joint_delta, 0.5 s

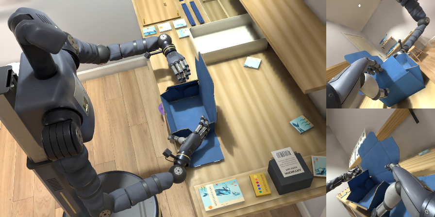R joints 1 13 -18 86 118 -42 -38, 472 -1 845, -4 99 -16, 93 9 36, 96, tips 15 -37 105, 21 130 107, 4 130 108, -12 131 104, -31 125 83. L joints 20 40 -14 77 122 -78 -96, 510 228 888, 21 -67 -72, 0 73 -68, 55, tips 15 -12 124, 21 -82 125, 4 -82 126, -13 -83 121, -27 -84 109. Torso joints 702. Base. Camera 350 -924 2030, 3 66 -75, 97 -19 -13

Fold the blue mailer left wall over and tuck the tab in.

R508500495488499504516500t500522514i499486509m500490506r499490509l502492509 L502499499496499498499501t500500500i500500500m500500500l500500501 B500500500
